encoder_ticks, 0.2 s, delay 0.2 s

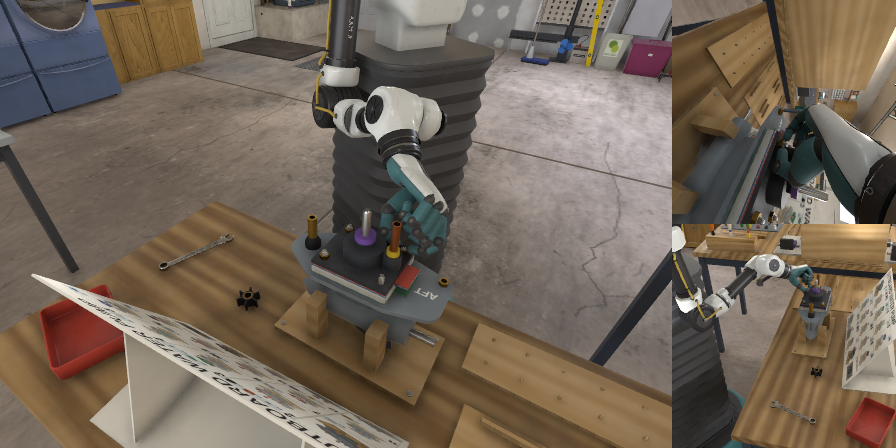R joints -2 8 112 -10 -57 -39, 473 -344 199, 34 -63 -70, 88 47 0, 4, tips 17 32 107, 18 60 107, 6 43 70, -9 40 61, -21 39 55. Torso joints 450. Base. Camera 796 -610 562, -71 35 -61, 44 90 1
2027,2141,3320,1933,1405,1608,4,17,32,107,18,60,107,6,43,70,-9,40,61,-21,39,55,450,0,0,2048

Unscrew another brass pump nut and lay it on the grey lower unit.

2176,1992,3087,1455,1239,2041,7,17,30,107,18,62,107,6,43,71,-9,40,63,-21,39,56,450,0,0,2048
